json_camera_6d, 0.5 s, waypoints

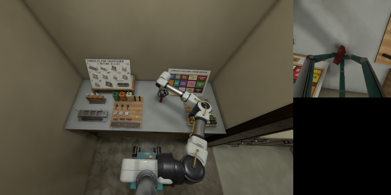R 151 -20 1163, 1 50 87, -92 -33 19, 14, tips 0 -28 200, 6 3 200, -5 3 200. Base. Camera 1101, 0 -50 -87
{"arm": {"position": [0.151, -0.020, 1.163], "rotation": [-0.380, 0.803, -0.460, -0.925, -0.327, 0.194], "gripper": 0.014, "thumb": [0.000, -0.028, 0.200], "index": [0.006, 0.003, 0.200], "middle": [-0.005, 0.003, 0.200]}, "base": [0.000, 0.000, 0.000]}

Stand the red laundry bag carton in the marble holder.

{"arm": {"position": [0.211, -0.038, 1.104], "rotation": [-0.429, 0.785, -0.447, -0.903, -0.370, 0.217], "gripper": 0.000, "thumb": [0.000, -0.015, 0.198], "index": [-0.001, -0.005, 0.196], "middle": [0.002, -0.006, 0.196]}, "base": [0.000, 0.000, 0.000]}
